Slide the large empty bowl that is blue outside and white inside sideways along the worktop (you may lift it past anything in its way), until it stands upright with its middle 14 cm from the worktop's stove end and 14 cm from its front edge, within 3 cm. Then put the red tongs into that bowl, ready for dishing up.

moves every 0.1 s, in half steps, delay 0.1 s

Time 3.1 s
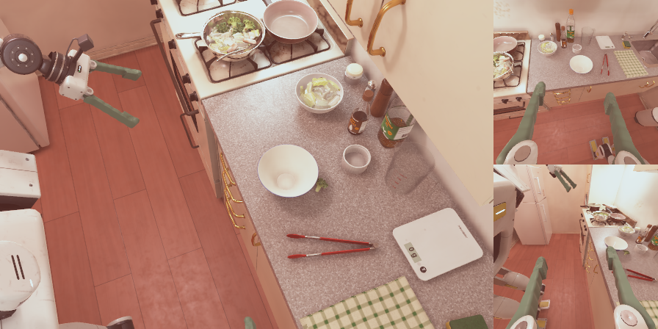C560 R487712279470534589590481538124e487726150 L435695408574566509509504400124e304659411

hold
Le504508509
Le511520525
Le518528533
Le521528535
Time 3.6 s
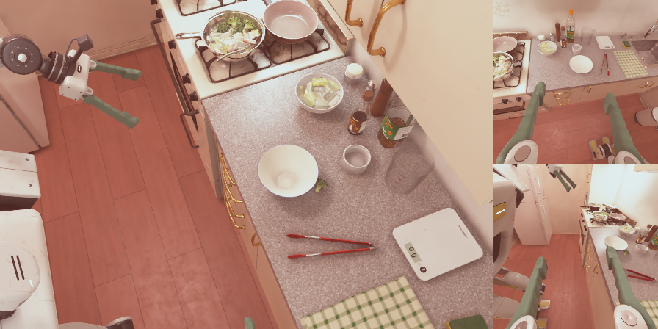C560 R487712279470534589590481538124e487726150 L435695408574566509509504400124e306662413

Le522526533
Le523524532
L503508506502500501460e524526530
L512524523507502499460
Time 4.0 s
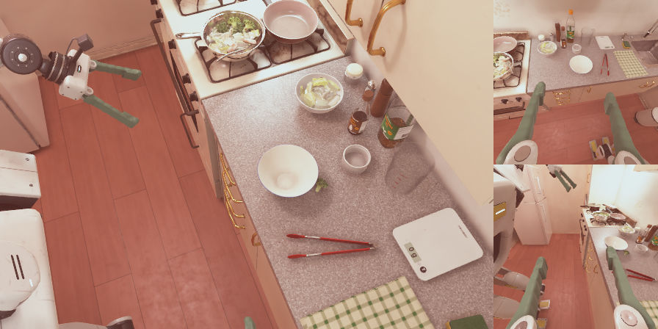C560 R487712279470534589590481538124e487726150 L435695408574566509509504400124e310668421

L522540542514504499460
L528554555520508497460
L534562558524508498460
L539564552527508497460
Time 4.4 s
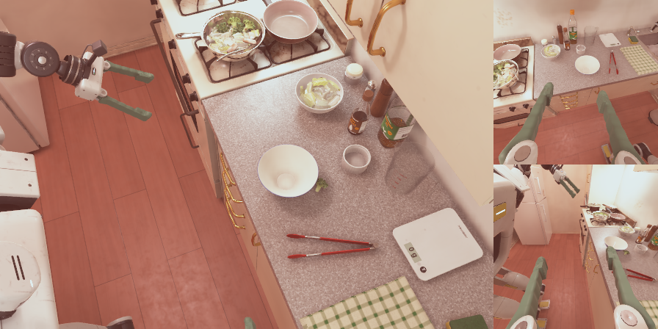C560 R487712279470535589590481538124e487726150 L441705418576564513504515401087e316678429

L542564544530508496468
L548568532531510494500e521540519
L558574524532512495500e533540523
L561572514528510500500e557548533
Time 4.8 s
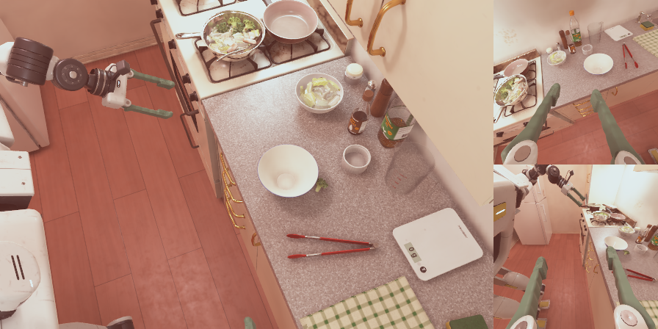C560 R487712279470535589590480538124e487726150 L451720426579558520497536407059e322689434

L554562503518506505500
L549552495510504510500e606580540
L547550490506502513500e616574531
L558554480508504514500e629554520
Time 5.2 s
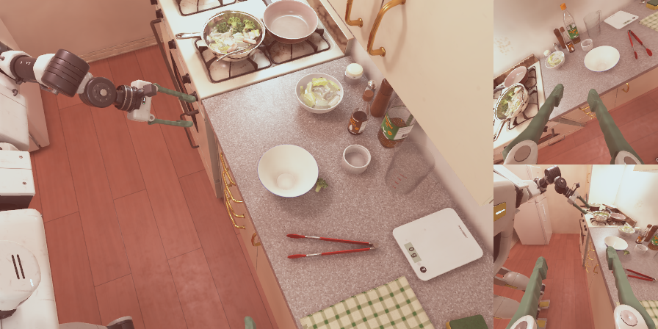C560 R487712280470535589590481538124e487726150 L463733426577559523490547412052e339702442

L565560470510506515500e631542512
L565556466510504515500e626516505
L557552464508502514500e608490500
L558546459506504513500e600480495
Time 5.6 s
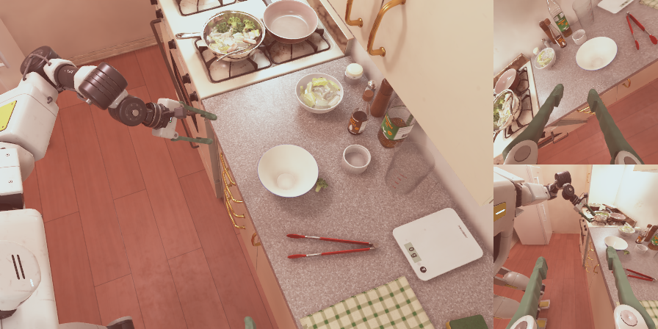C560 R487712280470535589590481538124e487726150 L476746420571566524481551416052e365711445

L560546451506504513500e604476490
L565550447506504513500e609470482
L568550442506504513500e616472469
L569550436506504513500e619478460
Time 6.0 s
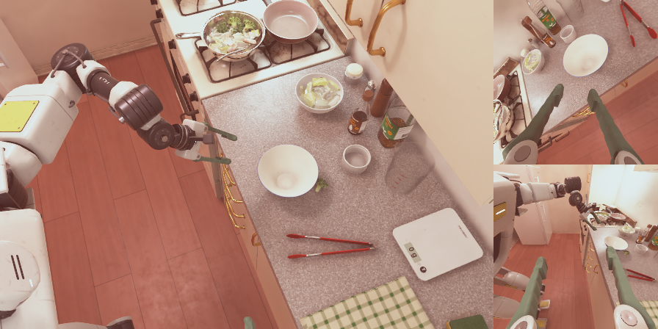C560 R487712279470535589590481538124e487726150 L490756409565571525473553419052e388706442

L569548431506506513500e620482446
L567546430506506513500e611472441
L561542433507504511500e602468438
L553534443506504510500e583460439
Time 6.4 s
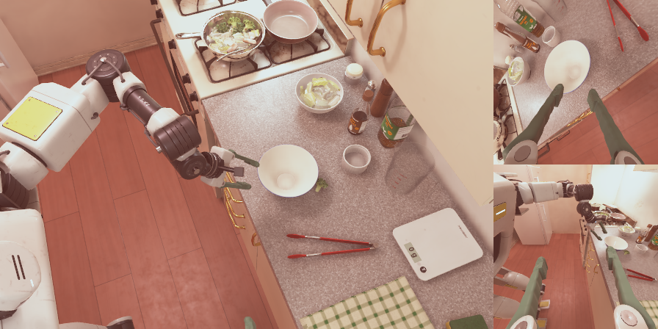C560 R487712279470535589590481538124e487726150 L505767394559576527465554424052e414701431

L537528459504504509500e558464450
L524514474e534474469
L510508487501502503500e516486484
hold
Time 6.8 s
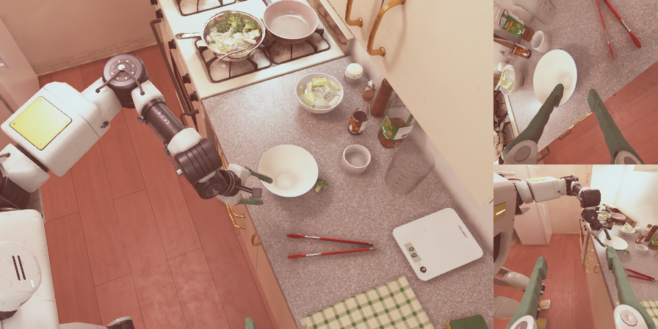C560 R487713279470535589590481538124e487726150 L512772386555578528461554426052e428693420

hold
hold
hold
L502502501
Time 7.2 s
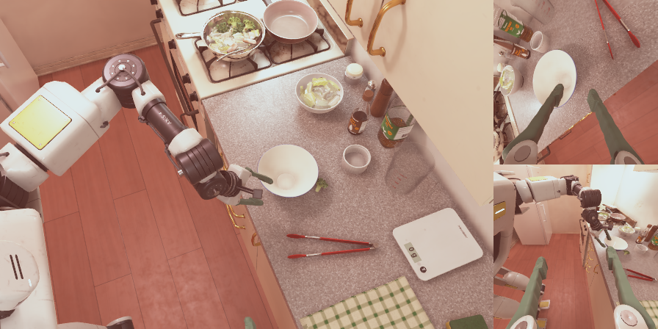C560 R487712279470534589590481538124e487725150 L512772386555579528460554426052e429692420

L513516505e504498498
L524530511e507496495
L532538513e508510493
L533540514e507522495
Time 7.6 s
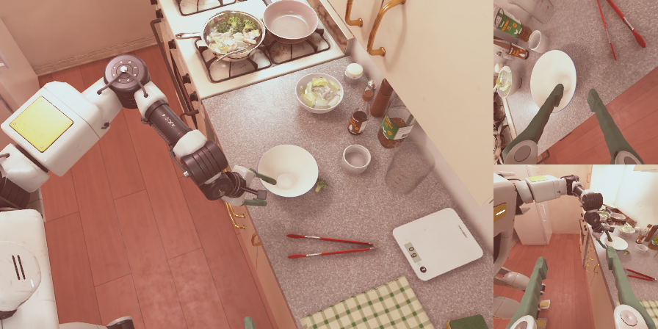C560 R487713279470535589590481538124e487726150 L516777388555579528460554426052e429692419

L531540515
L526546515500500500478e503544502
L523534513e501538503
L516526509e502518501
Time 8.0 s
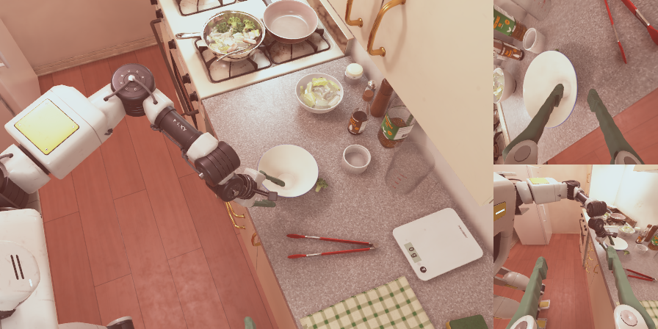C560 R487712279470535589590481538124e487726150 L522784391555579528460554426052e431699418

L509510505e498508503
Le499502502
hold
L498502499500500500470
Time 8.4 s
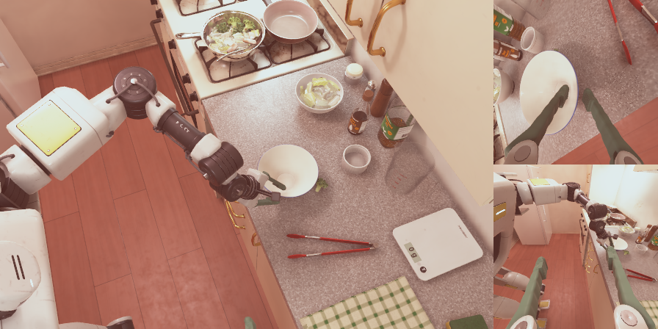C560 R487712279470535589590481538124e487726150 L524787392555579528460554426030e432701418

hold
hold
hold
hold
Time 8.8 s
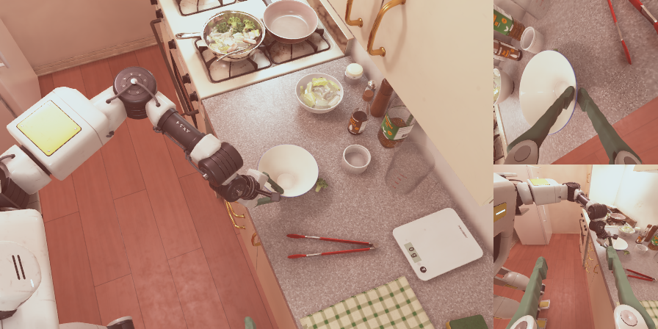C560 R487712279470535589590481538124e487726150 L524787392555579529460555426007e432701418

hold
hold
hold
L492502518
L482502540498500499500
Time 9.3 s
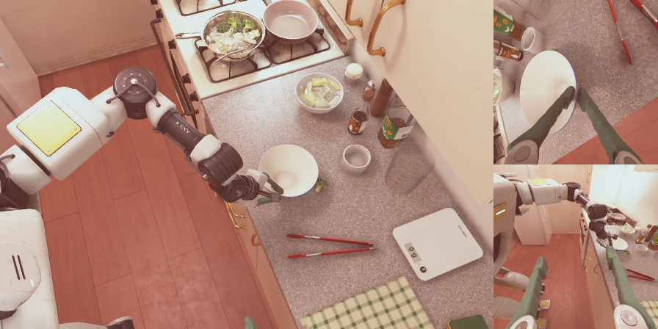C560 R487712279470534589590481538124e487726150 L524787392555578529460555427006e432701418

L471502564
L464504579
L462504587
L461504588499498502500
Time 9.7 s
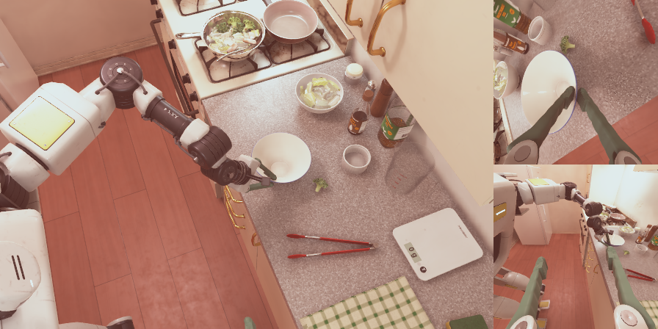C560 R487712279470534589590481538124e487726150 L519787403557577529460556427006e422702426

L460504587e432496539
L460504587e431496537
L460502590e430498534
L460504590e437500526
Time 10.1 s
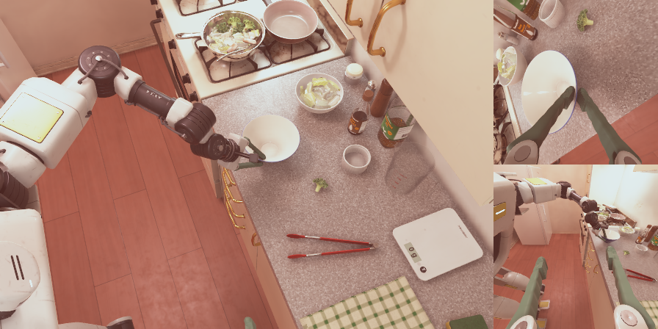C560 R487712279470534589590481538124e487726150 L510787424557577529460556427006e406701436

L461504588
L461502588
L460504587
L463504585
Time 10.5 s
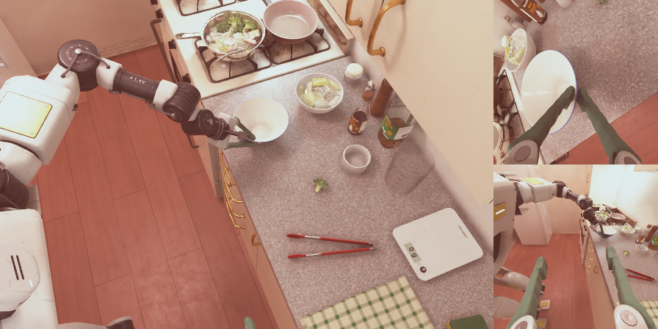C560 R487712279470534589590481538124e487726150 L503787441557577529460556428006e392702441

L466504575
L472502562
L481502546
L486504533499498502536
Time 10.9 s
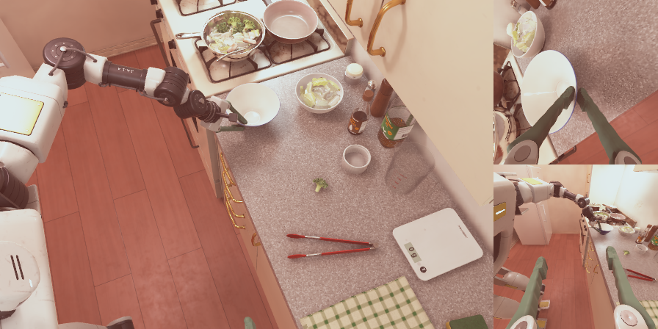C560 R487712279470534589590481538124e487726150 L496787456557577529460556427006e381703444

L493504517
hold
hold
hold
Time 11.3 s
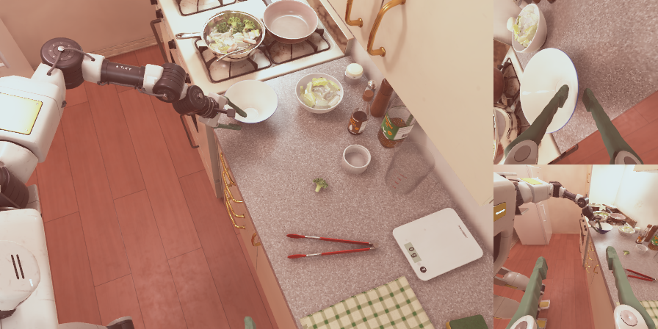C560 R487712280470535589590481538124e487726150 L494788461556578529460556427031e379703444

L500498500
hold
hold
hold
L486482492500500500510
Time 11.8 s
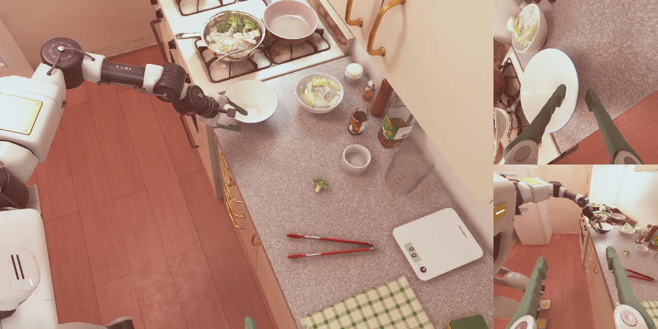C560 R487712279470535589590481538124e487726150 L494788461556578529460555427042e380703444

L470458483498498499534e468478505
L456436477496496500500
L453428466491496500500
L481438445486494497500
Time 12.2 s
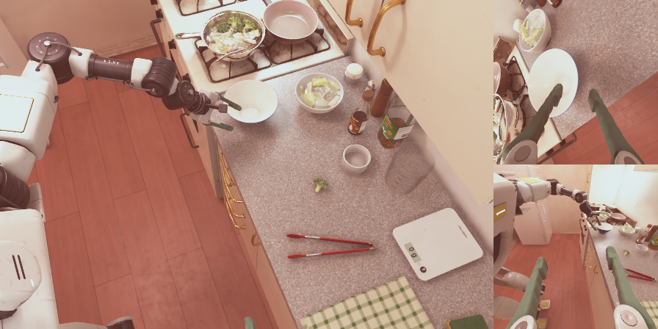C560 R487712279470534589590481538124e487726150 L487777457556578528462554425062e373699445

L518458428484492496500
L551478419486492497500
L566494416488492498500e579482490
L571500416488492498500e587484485
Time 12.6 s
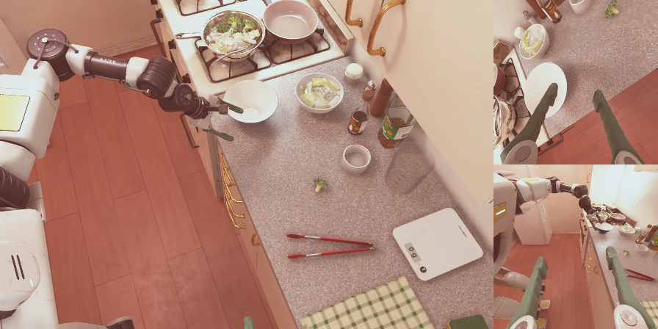C560 R487712280470535589590481538124e487726150 L492769441557579523468547418076e375696444

L570500418486494497500e586488478
L569502419486494497500
L569500419488494498500
L569502419488494498500
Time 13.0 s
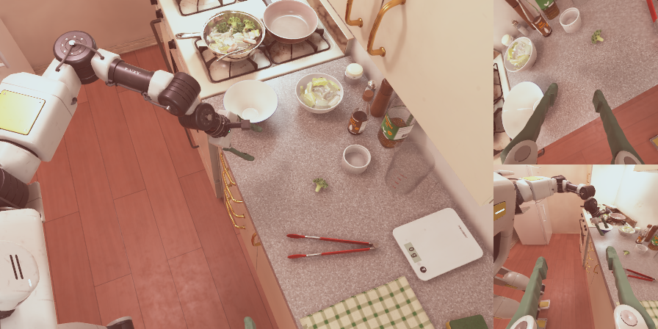C560 R487712279470535589590481538124e487725150 L507769423558580518474539412076e394693440

L572500419487494495500
L569500419487492495500
L568500421489492496500e574502459
L569500419489494496500e572498454
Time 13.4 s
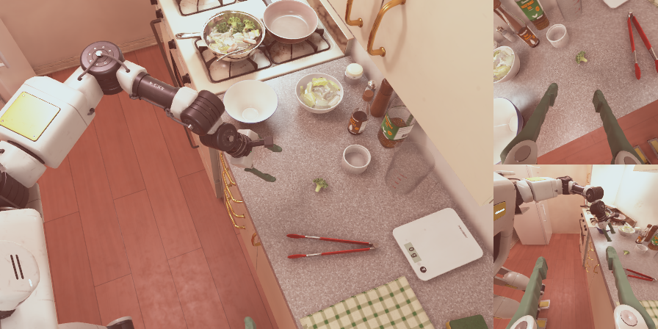C560 R487712279470535589590481538124e487725150 L523770405559580514480531407076e412694432

L569500419489494496500
L571498420487494495500
L569502419487492495500
L569500419487492495500
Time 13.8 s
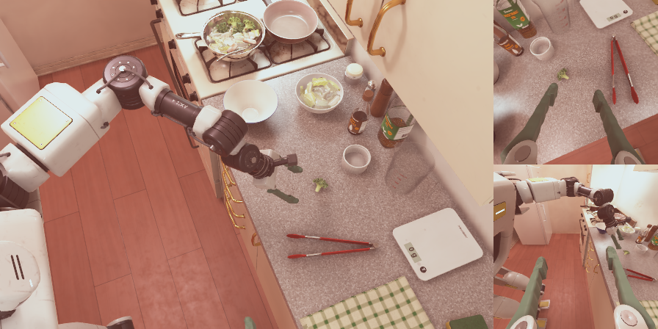C560 R487712279470535589590481538124e487725150 L538770387560579509485522404076e428695421

L569500419489494496500
L571502420490494494500
L571504420491494495500
L570512425489494496500
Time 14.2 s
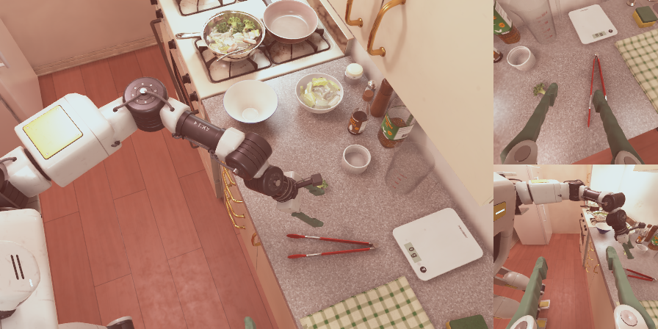C560 R487712279470535589590481538124e487726150 L553770370562578505491514401076e441698406

L568522428487494495500
L562534443487492495500
L552542461488492493500
L534540480490494494500
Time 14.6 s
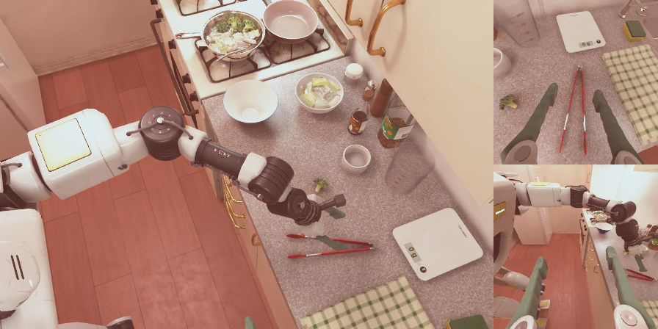C560 R487712279470535589590481538124e487725150 L567776355564577501497504400076e452704389

L516532495493496496500
L506516501
hold
hold
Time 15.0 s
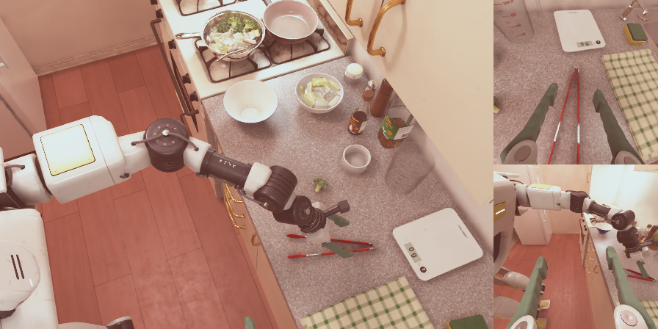C560 R487712279470535589590481538124e487726150 L571782354565576500499500400076e453709385

hold
L515522502
L529544502500498500500
L530558501
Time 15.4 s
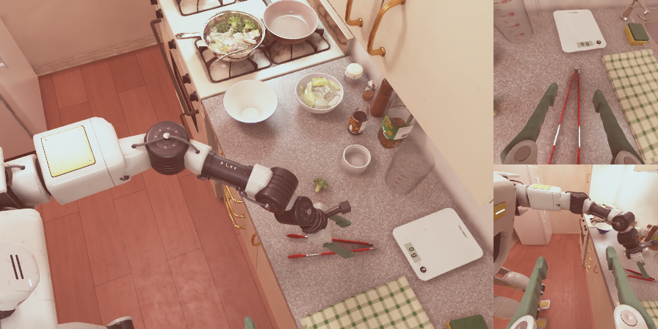C560 R487712279470535589590481538124e487726150 L573785354565576500500500400076e454710383

L528558500500500500480
L521552500
L513538501
L508522502501498498500
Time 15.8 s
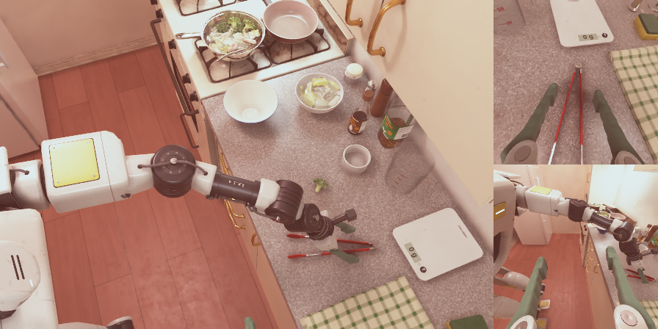C560 R487712279470535589590481538124e487726150 L578796354565576500500500400072e457717371

hold
hold
L498500499500500500460
L498500499500500500460
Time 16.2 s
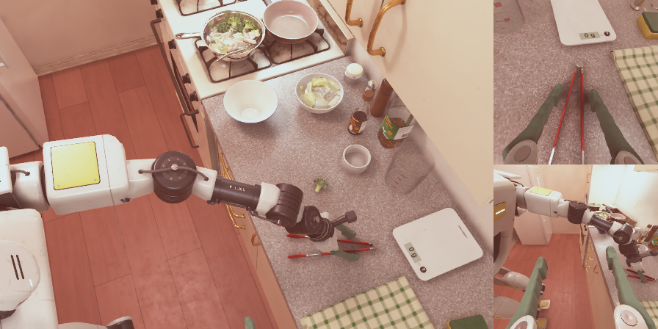C560 R487712279470535589590481538124e487726150 L579798354566576500500500400054e457719368

L500500500500500500460
L500500500500500500464
hold
L500498500
